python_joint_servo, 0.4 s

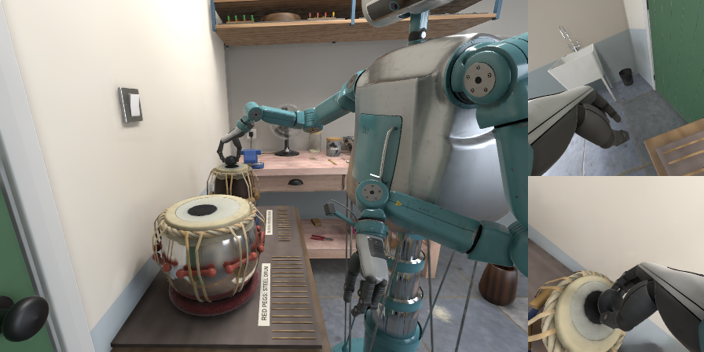R joints 33 62 -23 98 48 -70 32, 512 -449 303, 1 0 -100, 98 -21 1, 42, tips 15 18 124, 21 75 125, 4 74 125. L joints -13 18 -37 127 -38 -112 125, 271 238 139, 34 0 -94, 0 -100 0, 11, tips 15 -29 125, 15 -65 126, 6 -44 74. Torso joints 427. Base. Camera 482 638 526, -10 -96 -27, -99 11 -3
right.servo_j([0.571, 1.079, -0.399, 1.708, 0.834, -1.225, 0.551])
right.gripper.move(0.042)
right.move_thumb(0.015, 0.018, 0.124)
right.move_index(0.021, 0.075, 0.125)
right.move_middle(0.004, 0.074, 0.125)
left.servo_j([-0.222, 0.313, -0.653, 2.215, -0.671, -1.948, 2.182])
left.gripper.move(0.011)
left.move_thumb(0.015, -0.029, 0.125)
left.move_index(0.015, -0.065, 0.126)
left.move_middle(0.006, -0.044, 0.074)
torso.move(0.427)
base.move(0.000, 0.000, 0.000)

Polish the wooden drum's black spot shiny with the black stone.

right.servo_j([0.525, 1.072, -0.406, 1.811, 0.782, -1.258, 0.647])
right.gripper.move(0.026)
right.move_thumb(0.020, 0.059, 0.109)
right.move_index(0.020, 0.048, 0.117)
right.move_middle(0.005, 0.060, 0.121)
left.servo_j([-0.225, 0.314, -0.657, 2.218, -0.676, -1.949, 2.184])
left.gripper.move(0.010)
left.move_middle(0.006, -0.044, 0.075)
